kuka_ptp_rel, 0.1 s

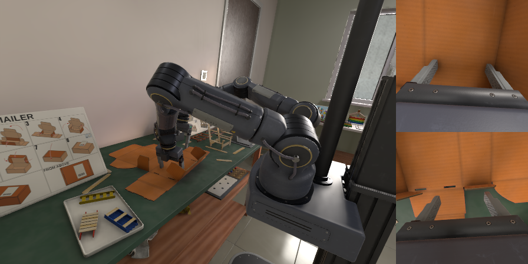R joints 9 72 34 58 -45 65 -68, 622 -85 63, -2 21 -98, 99 10 0, 90. L joints 17 65 31 88 -53 43 -43, 528 87 17, 3 -26 -97, -99 -12 0, 98. Torso joints 539. Base. Camera 31 728 461, 48 -82 -30, -85 -53 9

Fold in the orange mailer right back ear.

R: PTP_REL {A1 -1.42, A2 2.32, A3 -0.28, A4 -4.84, A5 0.01, A6 1.46, A7 -1.53}
R: GRIP(108.5)
